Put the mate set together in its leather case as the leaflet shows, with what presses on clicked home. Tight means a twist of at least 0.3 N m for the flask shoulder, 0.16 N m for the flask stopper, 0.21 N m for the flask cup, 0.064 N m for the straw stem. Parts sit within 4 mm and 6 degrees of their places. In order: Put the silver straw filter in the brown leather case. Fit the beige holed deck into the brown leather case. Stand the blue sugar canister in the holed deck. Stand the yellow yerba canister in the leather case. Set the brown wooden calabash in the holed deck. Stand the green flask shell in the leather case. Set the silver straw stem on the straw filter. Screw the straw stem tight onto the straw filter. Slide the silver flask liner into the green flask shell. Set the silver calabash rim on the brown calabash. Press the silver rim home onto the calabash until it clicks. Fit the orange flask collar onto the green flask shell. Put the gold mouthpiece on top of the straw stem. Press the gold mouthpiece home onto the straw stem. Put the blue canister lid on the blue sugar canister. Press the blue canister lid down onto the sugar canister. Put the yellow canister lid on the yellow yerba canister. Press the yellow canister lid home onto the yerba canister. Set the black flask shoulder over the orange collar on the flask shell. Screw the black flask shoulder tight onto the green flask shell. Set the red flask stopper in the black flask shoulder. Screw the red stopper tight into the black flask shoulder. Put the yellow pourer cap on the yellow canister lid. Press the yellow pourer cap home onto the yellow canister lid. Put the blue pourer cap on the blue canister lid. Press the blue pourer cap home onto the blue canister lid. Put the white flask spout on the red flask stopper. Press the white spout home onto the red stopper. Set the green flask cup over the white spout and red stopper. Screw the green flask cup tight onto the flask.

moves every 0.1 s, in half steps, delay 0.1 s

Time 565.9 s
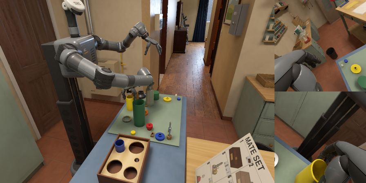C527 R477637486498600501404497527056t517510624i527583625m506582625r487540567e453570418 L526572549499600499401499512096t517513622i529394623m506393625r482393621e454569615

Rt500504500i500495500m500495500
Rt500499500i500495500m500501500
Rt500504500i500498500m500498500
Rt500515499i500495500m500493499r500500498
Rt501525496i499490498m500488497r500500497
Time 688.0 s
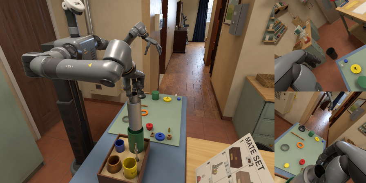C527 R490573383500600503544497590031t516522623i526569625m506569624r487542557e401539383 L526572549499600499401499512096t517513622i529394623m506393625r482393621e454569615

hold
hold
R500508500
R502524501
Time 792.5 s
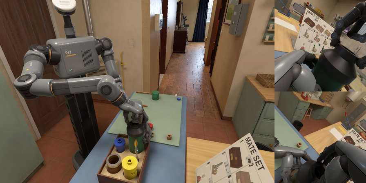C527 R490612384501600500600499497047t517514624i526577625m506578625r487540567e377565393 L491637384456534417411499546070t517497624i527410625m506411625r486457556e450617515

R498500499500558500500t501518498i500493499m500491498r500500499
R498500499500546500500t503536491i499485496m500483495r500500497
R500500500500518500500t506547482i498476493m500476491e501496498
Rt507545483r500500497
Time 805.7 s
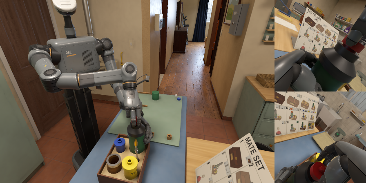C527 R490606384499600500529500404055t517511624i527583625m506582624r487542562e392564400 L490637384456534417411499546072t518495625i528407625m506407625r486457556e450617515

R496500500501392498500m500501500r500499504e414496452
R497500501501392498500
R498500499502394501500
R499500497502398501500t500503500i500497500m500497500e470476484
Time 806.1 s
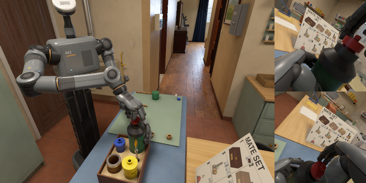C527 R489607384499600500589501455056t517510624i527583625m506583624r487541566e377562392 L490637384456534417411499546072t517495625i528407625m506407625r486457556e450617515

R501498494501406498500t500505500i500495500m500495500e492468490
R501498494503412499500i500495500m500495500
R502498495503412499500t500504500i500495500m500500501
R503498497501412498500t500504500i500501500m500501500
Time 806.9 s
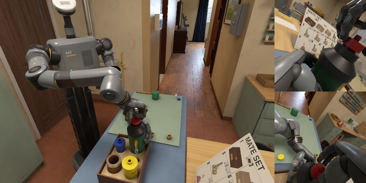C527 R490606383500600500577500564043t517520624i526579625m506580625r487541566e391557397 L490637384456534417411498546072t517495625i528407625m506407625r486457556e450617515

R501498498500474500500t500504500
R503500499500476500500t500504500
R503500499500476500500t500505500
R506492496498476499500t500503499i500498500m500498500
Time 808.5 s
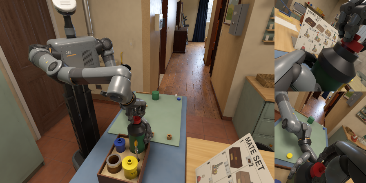C527 R490605383500600500560500580035t516525623i526576624m506577624r487541558e405556408 L491637384456534417411498546072t516495624i528407625m506407625r486457556e450617515

R501506498500526500500r500501499 Li501506501
R504504502500526500500 Li501506501
R502504501500526500500 Li501506501
R501506498501526498500 Li501506501
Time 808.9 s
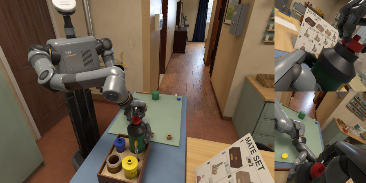C527 R490605383500600500575500566035t516525623i526576624m506577624r486543557e395565402 L491637384456534417411498546072t516495624i528407625m506407625r486457556e450617515

R499506497500532500500 Li501506501
R498510499501562503500 Li501506500
R497514501501592503500e431562486 Li501506500
R495516502499606502500e440560497 Li501506500
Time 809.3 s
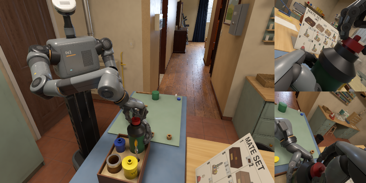C527 R489606383499600500596501527035t516525623i526576624m506577624r486543557e384574399 L490637384456534417411498546072t516495624i528407625m506407625r486457556e450617515

R496516500499612502500t503514496i499494499e464548508 Li501506501m500507500
R500516500499612502500 Li501506501
R502516501499610502500 Li501506501
R500516500497610501500 Li501507501
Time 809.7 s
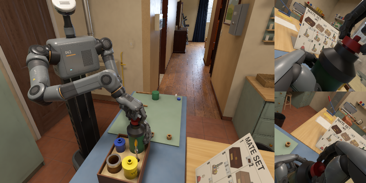C527 R489606383499600501585502447034t518526623i526577624m506577624r486543557e382582402 L490637384456534417411498546072t516495624i528407625m506407625r486457556e450617515

R501514498497610501500 Li501507501
R501514498498610504500t501512497i499492499e570486539 Li501506501
R502514496498610504500t500509499i499494500m500495500e579470543 Li501506500
R502514495497610503500t500503500i500498500m500498500e582446542 Li501506500
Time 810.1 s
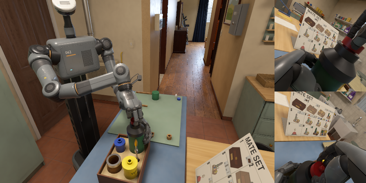C527 R490606384499600501519502402035t518526623i526577624m506577624r486543557e397579411 L490637384456534417411499546072t516495624i528407625m506407625r486457556e450617515

R499512493497602503500t500500499i500501500m500501500e578438546 Li501506500
R498506490497564501500t500500499i500502500m500502500 Li501506501
R497504492498516499500t501500500i500502500m500503500 Li501506501
R498500495499460497500t501500500i500503500m500503500e457514459 Li501506501
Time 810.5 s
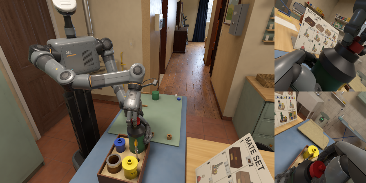C527 R490608383498600501472501404040t518521623i526579624m506579624r486543557e408571417 L490637384456534417411498546072t517495624i528407625m506407625r486457556e450617515

R498502499501414498500t500495500i501506500m500506500r500499502 Li501506500
R496504500503396499500t499490500r500499505e406522427 Li501506500
R496502500503392499500t498489500i500502500m500503500r500499505 Li501506501
R497500501501390498500t499493501m500499501r500499506 Li501506501
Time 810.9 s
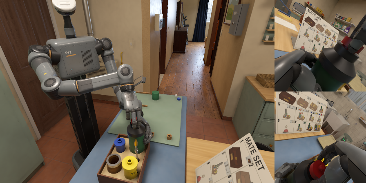C527 R489608383498600501542502409055t517513623i527584624m506584624r487541561e390575403 L490637384456534417411498546072t516495624i528407625m506407625r486457556e450617515

R499498502502390496500t499498501m500499501r500499505 Li501506501
R498498499503390497500r500499504e441484465 Li501506500
R499498497503398497500 Li501506500
R501496498502438496500e476472480 Li501506501
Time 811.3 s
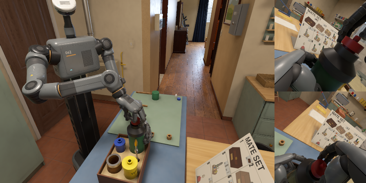C527 R489608383498600501595503468056t517511624i527583624m506583625r487540566e378573396 L490637384456534417411498546072t516495624i528407625m506407625r486457556e450617515

R502498501502478496500e488468483 Li501506501
R501498503501494498500i500498501m500498500e493468486 Li501506501
R500498500501468498500t500504500i499495501m500495500e495464487 Li501506500
R501498498503430499500i500495500m500495500 Li501506500
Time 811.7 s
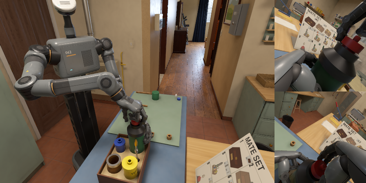C527 R489608383499600501599501487053t517511624i527581625m506581625r487540566e376565392 L490637384456534417411498546072t517495624i528407625m506407625r486457556e450617515

R502498496503410499500i500495500m500495500 Li501506501
R503498499501406498500t500504500i500500499m500501500e554474516 Li501505501
R504498502501414498500t500504500i500501500m500501500 Li501506501
R503498503500436500500t500504500 Li501506500
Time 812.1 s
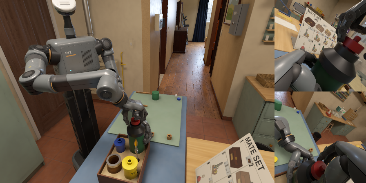C527 R489607382499600501586500552047t517516624i527580625m506580625r487540566e387560396 L490637384456534417411499546072t516496624i528407625m506407625r486457556e450617515

R501498503500458500500t500504500 Li501506500
R500498500500468500500t500505500 Li501505500
R500500500500468500500 Li501505501
R502500501500468500500t500505500 Li501506501
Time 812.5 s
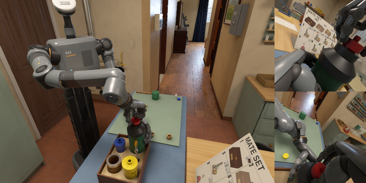C527 R489607383500600501567500574042t517521624i527580625m506580625r487540566e398557402 L490637384456534417411498546072t516496624i528407625m506407625r486457556e450617515

R504492495498470499500t500505500e569468560 Lt498486499i501507500m500508499
R498498504498476499500t500501500i500499500m500499500e569472566 Li501507500e505498502
R498504510499486502500t500505498i500497499m500496499r500500499e544478548 Li501507500
Rt501511497i500494499m500494499r500500497e518484524 Li501507501
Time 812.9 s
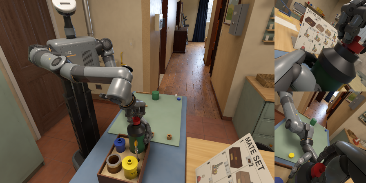C527 R490607383500600501553499585039t517523624i526579625m506578625r487540566e411551414 L491637384456534417411498546071t516496624i528408625m506408624r486457556e451617515

R500500500t501516496i499493499m500493498 Lt499485500i501506501m499507500
Rt501513497r500500497 Li501506501
Rt501514497i500495500m500491498r500500497 Li501506500
Rr500500497 Li501506500
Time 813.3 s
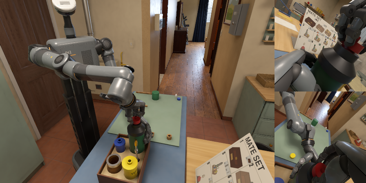C527 R489607383500600500553500585034t516525623i526574624m506577624r487540562e412550414 L491637384456534417411499546071t516496624i528408625m506408624r486457556e451617516

R507500499500506500500r500500497e484514486 Li501506500
R508500497500516500500t502515496r500500497e454550457 Lt500485500i501506501m499507500
R502500495500524500500 Li501507501m499507500
R499500493501526498500 Lt499486500i501507501
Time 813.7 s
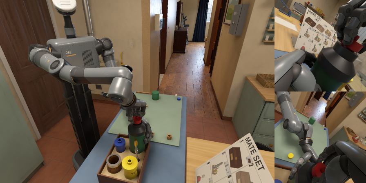C527 R490607383499600500559501581034t517525623i526574624m506577624r487540559e407555410 L491637384456534417411498546071t517495624i528407625m506407624r486457556e451617515

R500500496501526498500r500501499 Li501508500m499508499
R503498499501526498500 Li501508500m499508499
R502498501498526499500 Li501508501
R501498498498526499500t500514496r500501499 Li501508501m499508500
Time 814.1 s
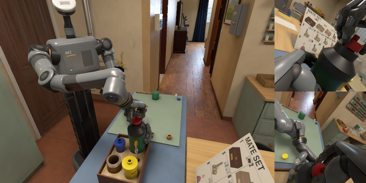C527 R490607383500600500576500566034t517525623i526574625m506577624r487541558e395566402 L491637384456534417411498546071t517495624i528407625m506407624r486457556e451617515

R500500496500532500500 Li501508501m499508500
R497504497499560502500 Li501508501m499508500
R496508500501592503500 Lt498487500i501508501m499508500
R493510501501606503500e443556496 Li501508501m499508500
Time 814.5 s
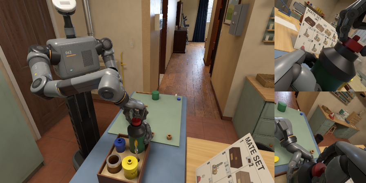C527 R490607383499600500594501535034t517525623i526574625m506577624r487542557e388571400 L490637384456534417411498546071t517495624i528407625m506407624r486457556e451617515

R496510500499608502500e469550510 Li501508501
R501512498498608504500 Li501508500m499508499
R501510498498608504500 Li502507500m499508499
R501510498498610505500 Li502507500m499508499
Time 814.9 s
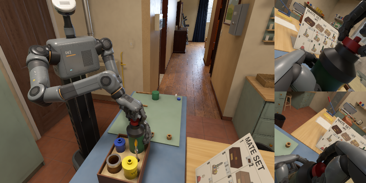C527 R489607384500600502585501447034t517525623i526574625m506577624r487542557e382583402 L490637384456534417411499546071t516496624i528408625m506408624r486457556e451617515

R501510498498610505500 Lt499485500i502506501m499507500
R502510496498610505500e572482539 Li502506501m499507500
R499510497498610505500t500510498i500497499m500494499r500501500e580466541 Li502506501m499507500
R498510495498608505500t500503500i500499500m500498500e584446543 Li502506501m499507500
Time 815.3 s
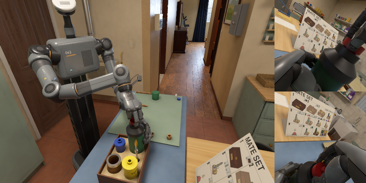C527 R490607384501600501518501402034t517525623i526574624m506577624r487542557e397580411 L490637384456534417411499546071t516496624i528408625m506408624r486457556e450617515

R496508494498602504500t500499500i500501500m500501500r500499500e582438546 Li502506500m499507500
R495506491500564504500t500499500i500501500m500501500r500499500 Li502506500m499507500
R494504493500516504500t500499500i500502500m500502500 Li502506500m499507499
R495502496501460503500t500499500i500502500m500503500e461508460 Li502506501m499507500
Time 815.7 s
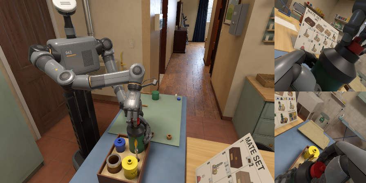C527 R490608383499600501472501404040t517521624i526576624m506578624r487542557e408572417 L490637384456533417411499546071t516496624i528408625m506408624r486457556e450617515

R496502500502414501500t499495500i501506500m500506500r500500502 Li502506501m499507500
R493504501502394501500t499489499i501506500m500507500r500499505 Li502506501m499506500
R494502499502390501500t499489499m500504500r500498506 Li502507500m499507499
R497502501502390501500t500494500m500500501r500499506e415500446 Li502507500m499507499
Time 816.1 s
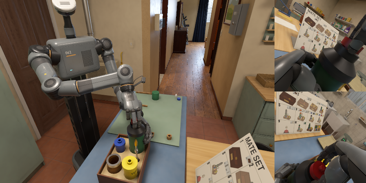C527 R489608383499600501543501410055t517512623i527582624m506585624r487540561e390576403 L490637384456534417411499546071t516496624i528407625m506407624r486457556e451617515

R498500499503390499500m500498500r500500505 Li502507501m499507500
R496500498503392499500m500498500 Li502507501m499507500
R497500497503400499500t500501500e463476475 Li502507501m499507500
R499498497501436498500r500500501e478456475 Li502507501m499508500
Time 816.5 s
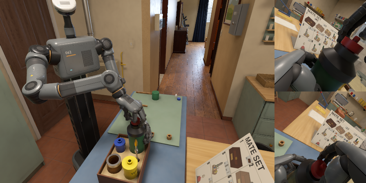C527 R489608383498600501594502467057t517510623i527583624m506583624r487540566e377573395 L490637384456534417411498546071t516496624i528407625m506407624r486457556e451617515

R501496498501476498500e486438474 Li502507501m499508500
R503498499e493430477 Li502507501m499507500
R501498498e495428482 Li502507500m499507499
Re497426488 Li502507500m499507499
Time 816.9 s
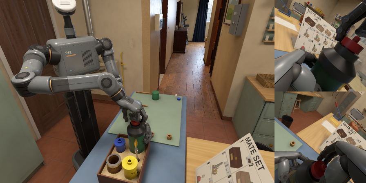C527 R489608383499600501597501478056t517510623i527583624m506583624r487540567e376558390 L490637384456534417411498546071t516496624i528408625m506407624r486457556e451617515

Re503428493 Li502507500m499507499
R501498498e508432497 Li502507501m499507500
Re507434503 Li502507501m499507500
Re512432508 Li502507501m499507500e500498500
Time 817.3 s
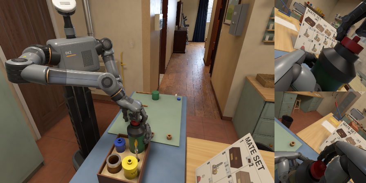C527 R489608383499600501597502477056t517510623i527583624m506583624r487540567e377543390 L490637384456534417411498546071t516496624i528407625m506407624r486457556e451617515

Re517434512 Li502507501m499507500
R503498499498500499500e517434516 Li502507501m499508500
R502500501e521438521 Li502507501m499508500
R502498501e523438526 Li502507500m499507500
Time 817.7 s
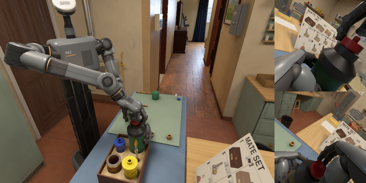C527 R489608383499600501597501477056t517510623i527583624m506583624r487540567e381528393 L490637384456534417411498546071t516496624i528407625m506407624r486457556e451617515

Re528442530 Li502507500m499507499
Re531448534 Li502507500m499507499
R501498498500494500500t500504500i500496500m500497500e521462527 Li502507501m499507500
R502498501500474500500t500505500i500495500m500495500e495516491 Li502507501m499507500
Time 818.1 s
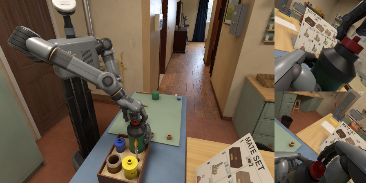C527 R489608383499600501598501479054t517511623i527582624m506582624r487540567e387518400 L490637384456534417411498546071t516496624i528407625m506407624r486457556e451617515

R502500501500454500500t500505500i500495500m500495500e472570461 Li502507501m499507500
R497502497502446501500t500504500i500495500m500495500e471596458 Li502507501m499508500
R498500495502440501500t500504500i500495500m500495500e487596475 Li502507501m499508500
R502500496500428500500t500504500i500495500m500495500e512604492 Li502507501m499507500
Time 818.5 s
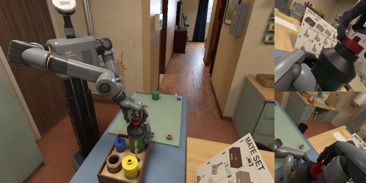C527 R489608383499600501598501518043t517517623i526576625m506576625r487540567e382535393 L490637384456534417411499546071t516496624i528408625m506407624r486457556e451617515

R502502501500420500500t500504500i500501500m500501500e538598513 Li502507500m499507499e500500500
R498504499500436500500t500503500 Li502507500m499507499
R498502499500462500500t500503500 Lt500485500i502506500m499507499
R500498500500480500500t500503500 Li502506501m499507500
